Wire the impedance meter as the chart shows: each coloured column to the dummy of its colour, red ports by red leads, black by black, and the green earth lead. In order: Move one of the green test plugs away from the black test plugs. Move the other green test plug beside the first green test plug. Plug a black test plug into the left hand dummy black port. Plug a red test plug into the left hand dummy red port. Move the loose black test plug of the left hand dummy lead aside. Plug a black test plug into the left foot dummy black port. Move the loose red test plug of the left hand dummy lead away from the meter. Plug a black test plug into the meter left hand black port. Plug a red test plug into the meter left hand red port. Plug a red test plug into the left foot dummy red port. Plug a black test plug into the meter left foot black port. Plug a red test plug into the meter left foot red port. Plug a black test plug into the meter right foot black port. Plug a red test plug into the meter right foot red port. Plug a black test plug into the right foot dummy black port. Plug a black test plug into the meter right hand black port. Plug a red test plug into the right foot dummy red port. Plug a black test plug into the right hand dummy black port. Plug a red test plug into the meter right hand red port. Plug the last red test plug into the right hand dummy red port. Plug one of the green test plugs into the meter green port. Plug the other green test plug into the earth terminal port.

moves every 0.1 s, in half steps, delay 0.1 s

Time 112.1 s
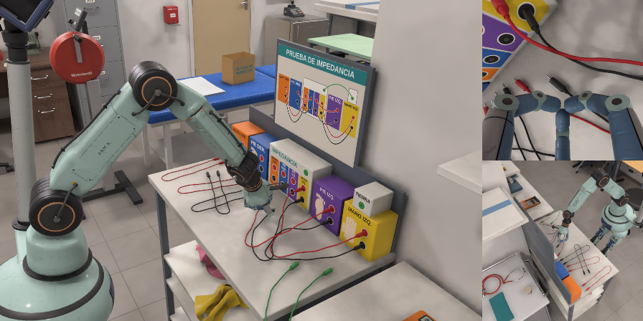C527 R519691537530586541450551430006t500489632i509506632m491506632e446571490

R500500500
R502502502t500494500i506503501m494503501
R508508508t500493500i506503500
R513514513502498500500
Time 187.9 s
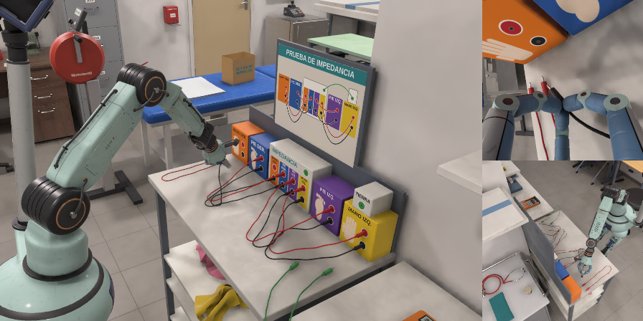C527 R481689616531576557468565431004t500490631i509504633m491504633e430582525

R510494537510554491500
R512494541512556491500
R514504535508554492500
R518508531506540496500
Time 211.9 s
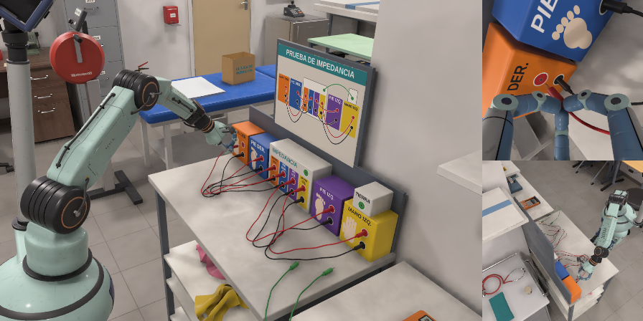C527 R489679627556574537436567461004t500489630i510504632m492503632e425589534

R510504506
R507506510
R508502508
R506500504
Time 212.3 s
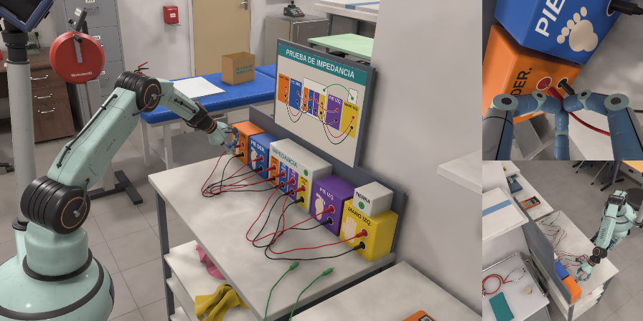C527 R491679628556574538437568462004t500489630i510504632m492503632e426591534

R504498500
hold
hold
hold
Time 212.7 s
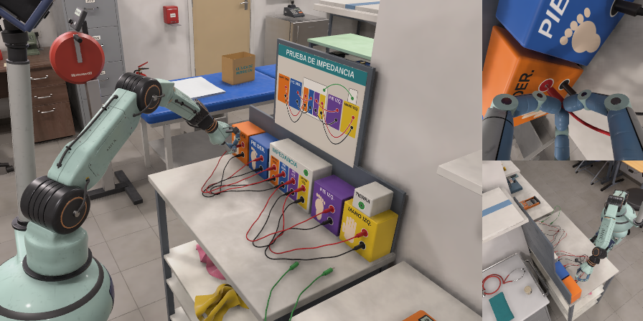C527 R492679628556574538437568462004t500489630i510504632m492504632e426591534

R506500504
R512500509
R515500511
R517500511
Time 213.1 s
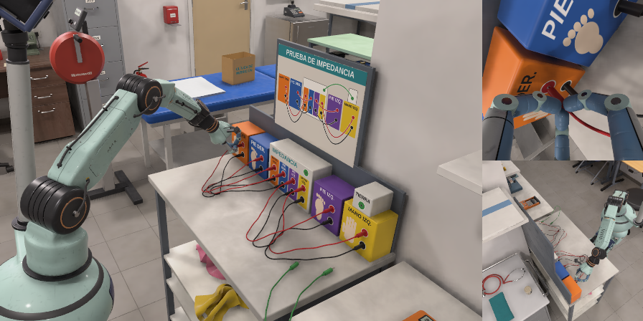C527 R493679629556574538437567462004t500490630i510505632m492504632e427592535

R518500509500500498500
R516502507
R510502504i494497497
R504502500
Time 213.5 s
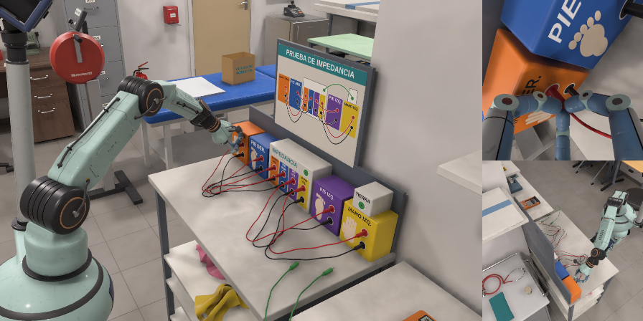C527 R494679630556573538437568462005t500490630i510506632m491506632e427594536

R500502498
R496502496
hold
hold
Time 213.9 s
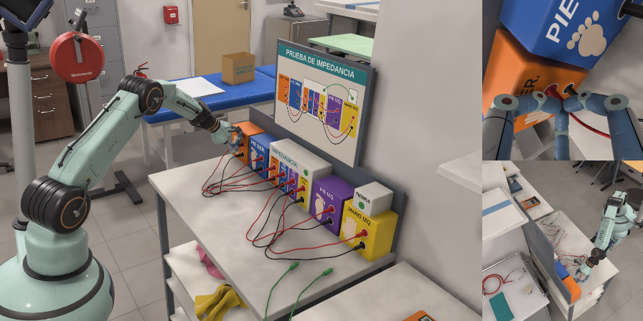C527 R494679630557573538438568462004t500489630i509504632m491503633e427593535

R498500498t500501500
hold
Rm507498496
Rt500500501i497500497m504499497
Rt500497502i501502499m499502499
Rt500495502i504504500m495505500
Ri505504501m495505500
Rm495504500
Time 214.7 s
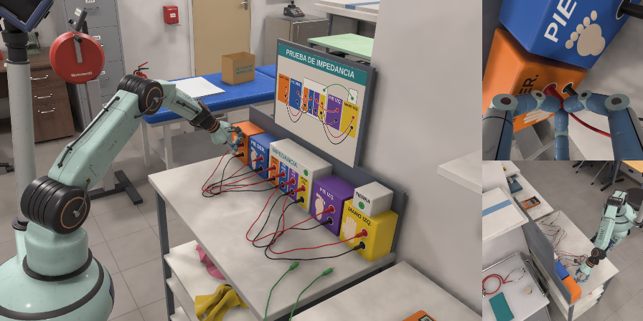C527 R494679629557573538437568462010t500486632i511506632m489506632e427592535

Rm498502500
Rm499500500
R498498500
R486488493
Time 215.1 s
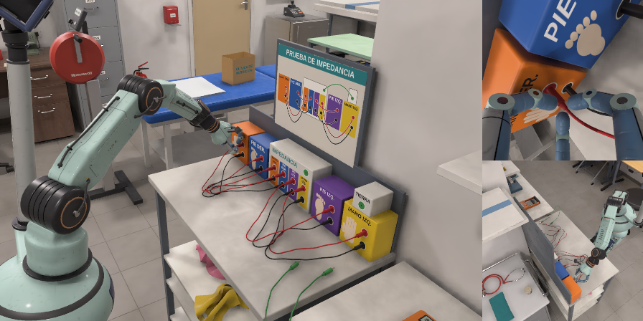C527 R494679629557573538437568462016t500484632i514508633m486508632e427592535

R473478485
R465472478
R465476476
R479486485
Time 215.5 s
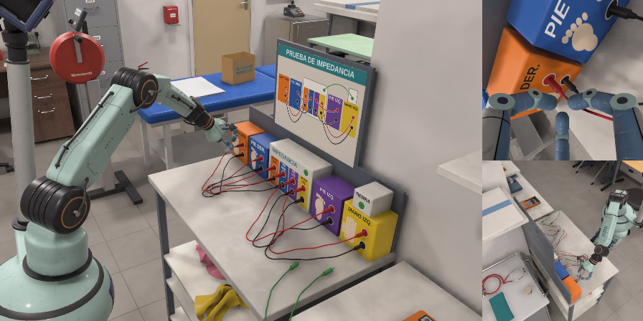C527 R487674625557573538438568462017t500484632i514508633m486508632e423584531

R492496496
hold
hold
R512498465496496498500t500498500i501501500m499501500
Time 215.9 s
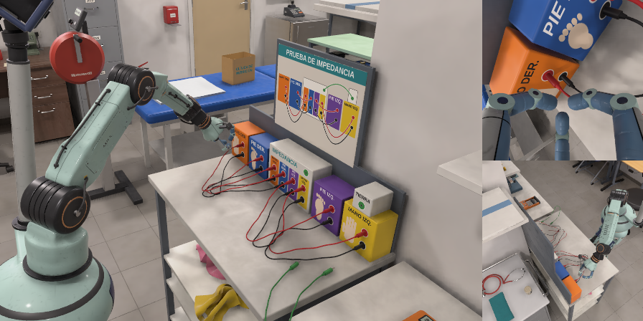C527 R486673625557573538438568462017t500484632i514508633m486508632e423583531

R524498427494492496500
R531498403492488498500
R531502395490488499500
R532504391490488499500
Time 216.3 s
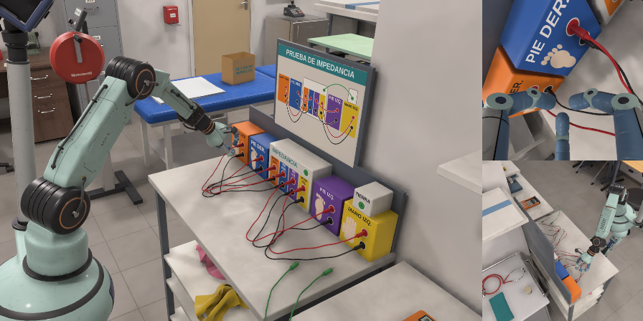C527 R492673606555574538442567453019t500482633i515509633m485509632e425574520

R532506387492488500500
R532506381492490502500
R532508381490492503500
R532510385486496501500
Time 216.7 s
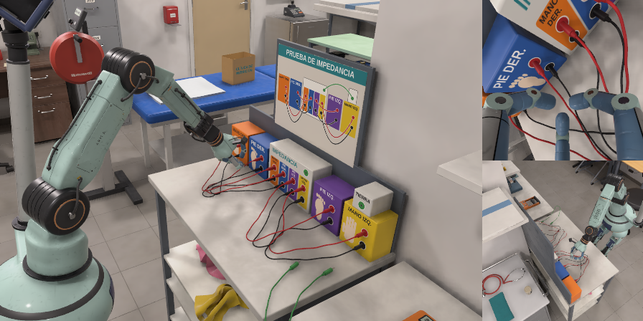C527 R500674581552576538446564445019t500482633i515509633m485509632e428566507

R532512385486498499500
R532512387496494506500
R532512383505492512500
R532514383501494510500
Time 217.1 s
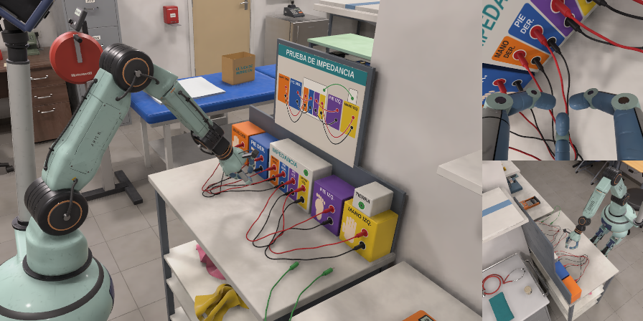C527 R507676557547580538446560441020t500482633i515509633m485509632e431562496

R532516385496498502500
R532518385494500500500
R532516387498500502500
R534516388500500504500
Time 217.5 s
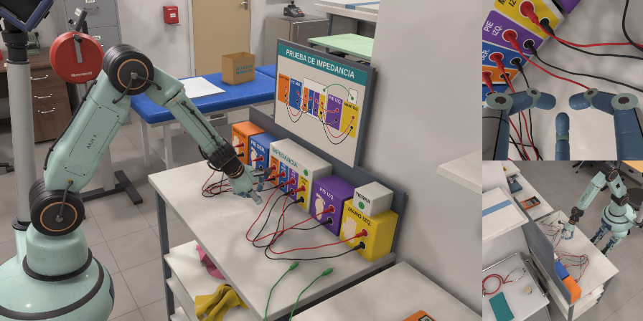C527 R514679532545581537446558439020t500482633i515509633m485509632e434561487

R532518387
R532520387498500504500
R534520388498500506500
R534520390500500506500
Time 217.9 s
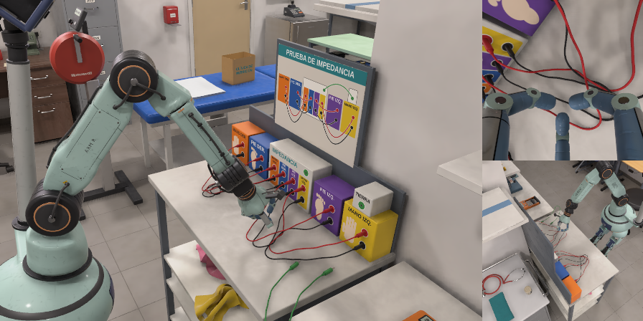C527 R521683507542583537444555438020t500482633i515509633m485509632e440563478

R534522388500500506500
R532522389500498506500
R529522395500498506500
R525522403500498506500
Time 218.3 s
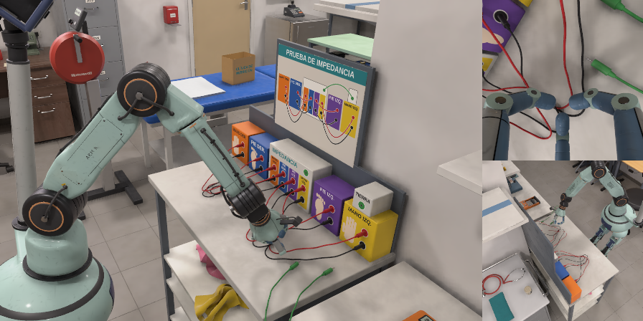C527 R528688484537585538443553438020t500482633i515509633m485509632e448568467

R520520415498498506500
R513512449
hold
hold
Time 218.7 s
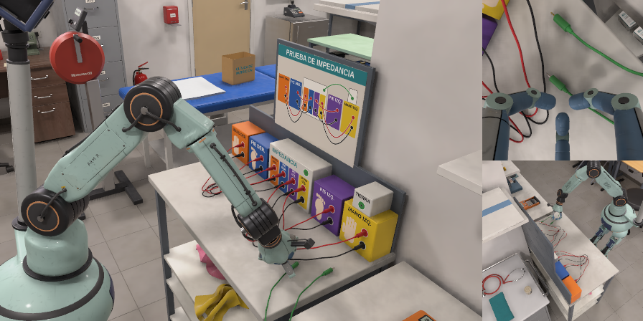C527 R531691472535586538442551437020t500482633i515509633m485509632e452572462

R500500502
R502502502
R512512509502502498500
R519522515502504498500
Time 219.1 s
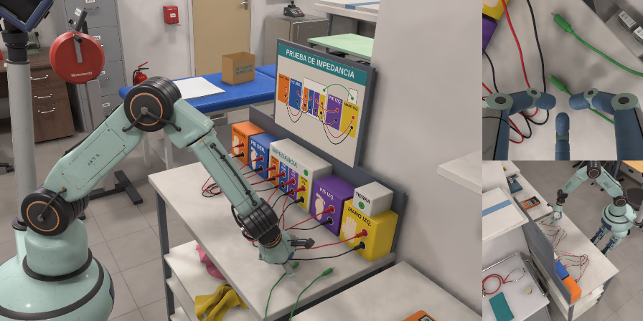C527 R532692473535585538442552437020t500482633i515509633m485509632e453573462

R519528515
R515528513500504500500
R510526508
R506522504
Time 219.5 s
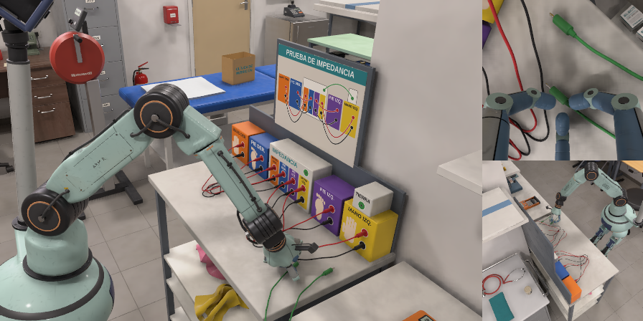C527 R535698476536585537440552439020t500482633i515509633m485509632e457577463

R502514502
hold
Ri501502501
Rm499502501
Rt500505500i496499501m504499501
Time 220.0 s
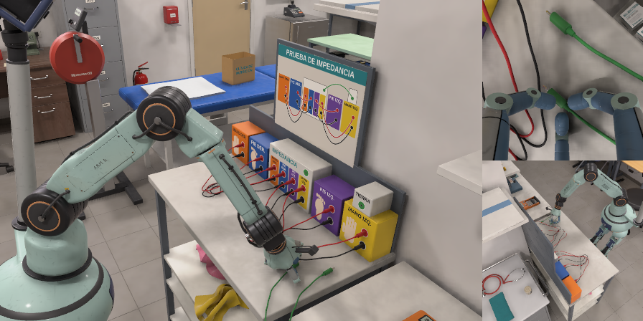C527 R535699476537585537440552439018t500482632i515508632m485507632e458578463

hold
Rt500505500
Rt500499500i495498500m505498500
Ri499500500m505498500
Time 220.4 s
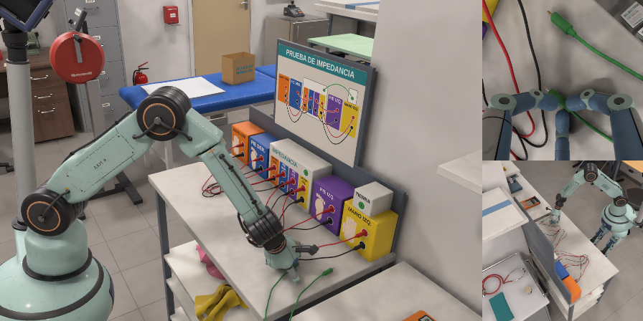C527 R536699476537585537440552439011t500485632i512506633m489506633e458578463

Rm505498500
Rm502499500
Rt500502499i496499498m502499498
Rt500504498i494498496m504498496
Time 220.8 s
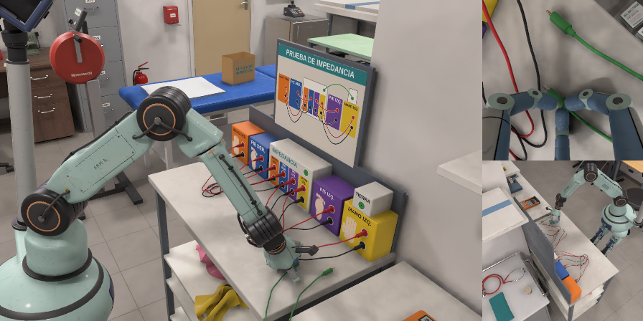C527 R535699476537585537440552439010t500484632i511505633m491504633e458578463

R500498502
R500490502t500503499i494498497
R500472500
R500460498t500501500i494498497m506499497
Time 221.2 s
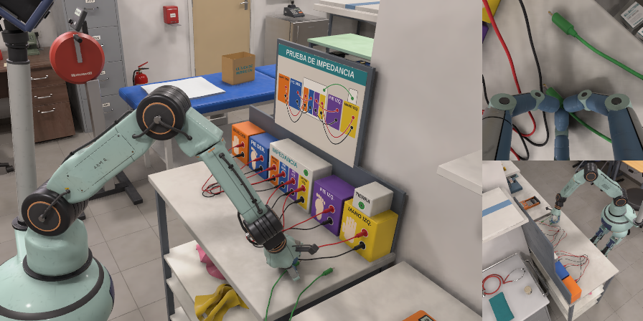C527 R536696476537585537440552439006t500487631i510504632m491503632e456576463

R500472500
R500490500t500502500m506498497
hold
Rm506498496
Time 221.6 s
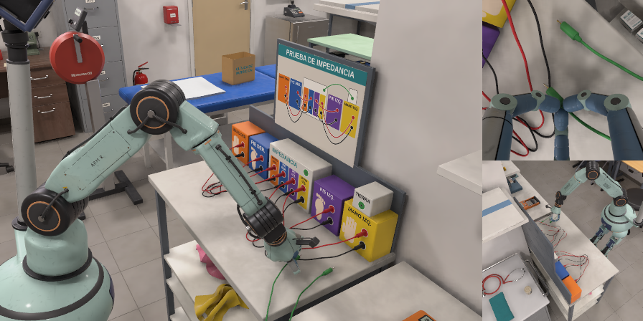C527 R536692476537585537440552439005t500488631i509504632m491503633e455574463

hold
R493480516502504500500
R484450539504508500500
R479430559504510498500
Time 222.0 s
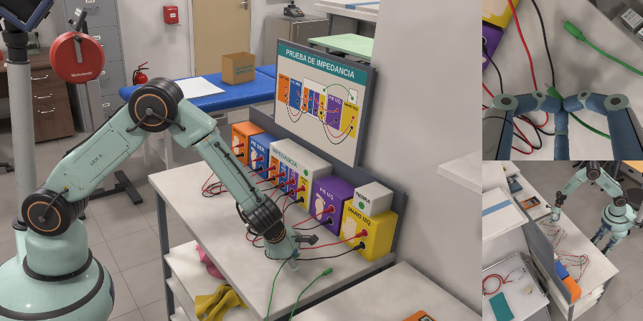C527 R534687480538585537438553442005t500488631i509504632m491503633e451571465

R478424573504510498500
R482426583508512500500t500501500i493498497m507498496
R485430593510512501500i493498496
R493438604512510501500
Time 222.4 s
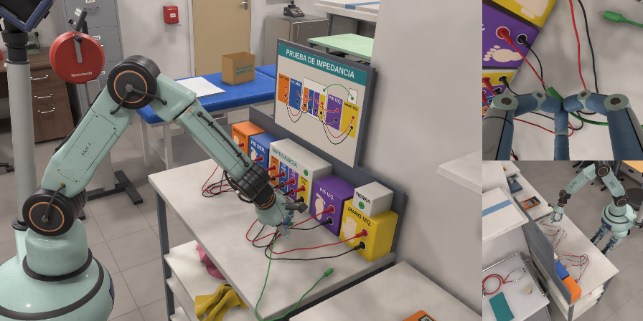C527 R530671497542582538434556450004t500489631i509504633m492503633e439561473

R500448610514510501500t500502500i493497496
R510460613514510501500
R518472613514510501500
R525486605514508503500i492497495m508497495
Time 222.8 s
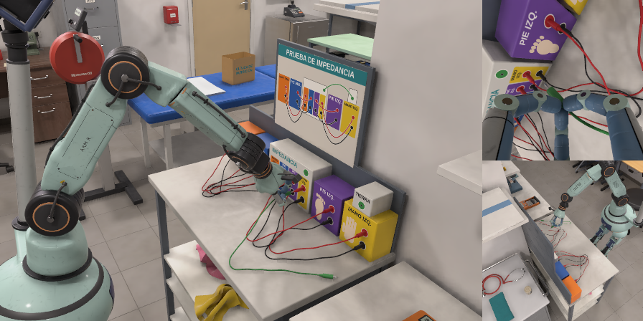C527 R532662522545579542430560461004t500489631i509504633m491503633e435560480

R529496598514508503500
R532504576510506501500
R533510554506502500500t500502499
R525510529504500500500
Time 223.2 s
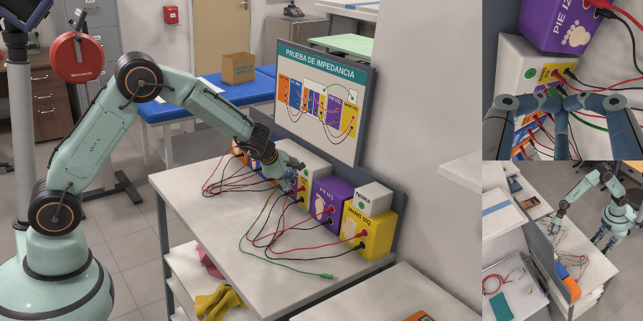C527 R538663539545576546428562468004t500489631i509504633m491503634e441566486

R511504511
hold
hold
hold
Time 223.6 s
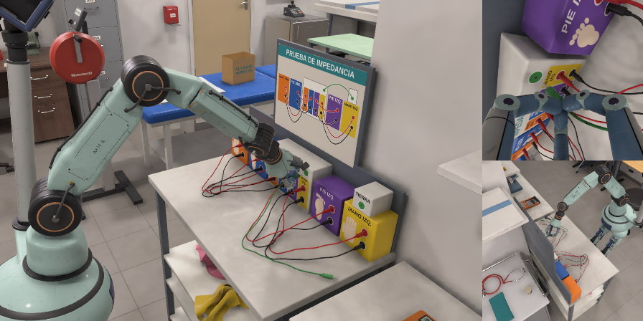C527 R540663541545576547428562469002t500491630i509503633m492502633e443567487

hold
R506500504500502500500
R510498508
R511498511498502498500
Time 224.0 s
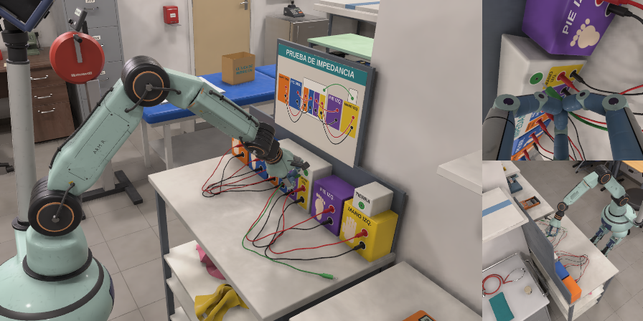C527 R541663541546576546428562470002t500491630i509503633m492502633e443568487

R513500511
R511502513
R507504512
R506504508
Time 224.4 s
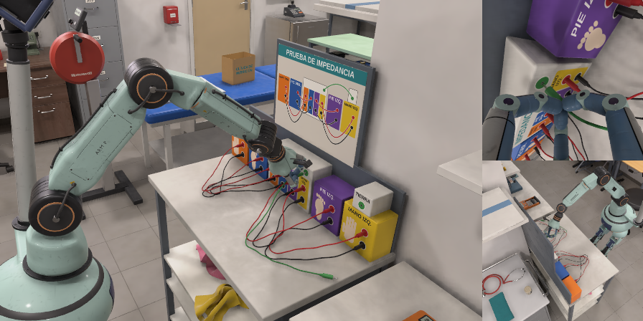C527 R543663544547576546428562469002t500491630i509503633m492502633e445569489

R506500502
R506498500
hold
hold
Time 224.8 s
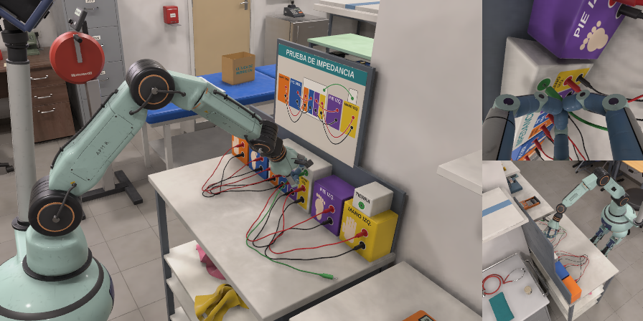C527 R544663544547576546428563470002t500491630i509503633m492502633e445570489

hold
R506500504
R512500507
R516500509
R517500511
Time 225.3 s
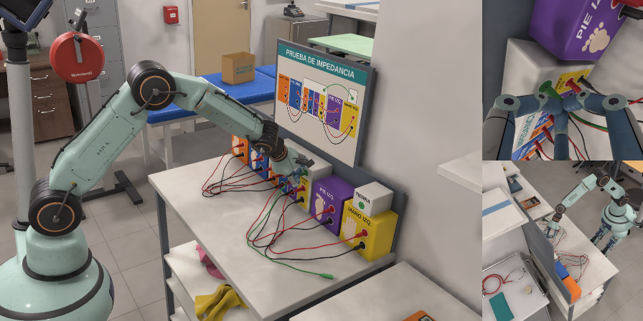C527 R545663545546576546428562470002t500491630i509504633m492503633e446571489

R517500511
R515502511
R510502506
R504502504
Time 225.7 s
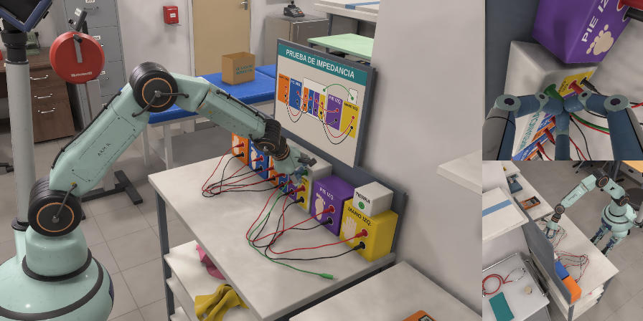C527 R546663546546576546428562469003t500492629i509505633m492505633e447572490

R500504500
R496502498
R496502498
hold
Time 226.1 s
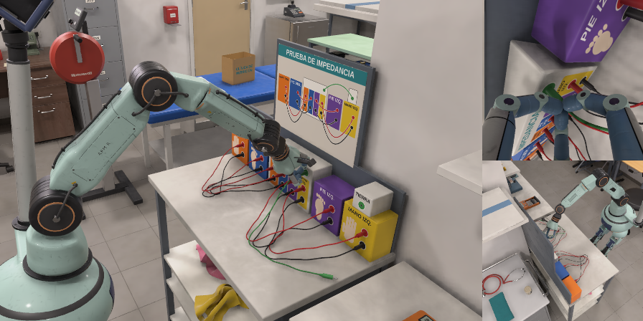C527 R546663546547576546428563470002t500491630i509503633m492502633e446571490

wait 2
Rt500500501i493498496m507499496
Rt500497502i498501498m502501498
Rt500494502i503504499m496505499
Rt500493502i505505499m494506499
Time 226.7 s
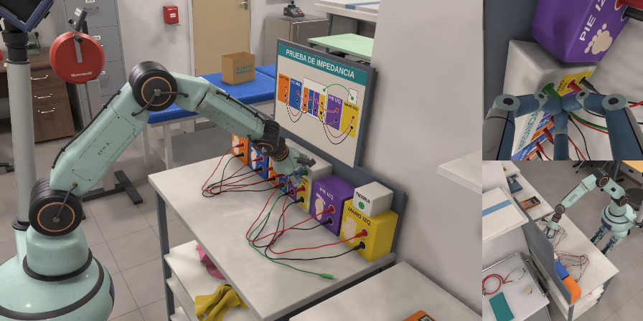C527 R546663545547576546428563470004t500489630i509503632m491503633e446571490

Rt500493503i506506500m494506500
Ri504503501
Rt500499501m499501500
hold
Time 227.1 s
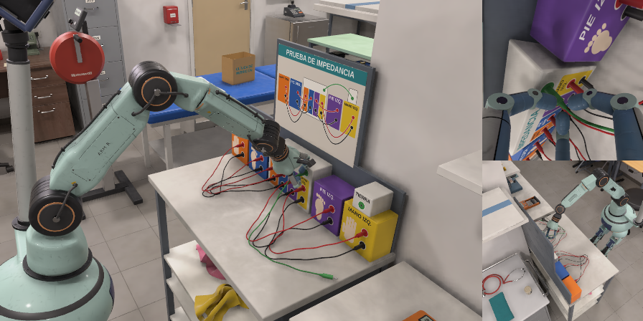C527 R546663545547576546428563469017t500483633i514508633m486508633e446571490

R492492496
R481482485i499500500
R471472477
R465470472
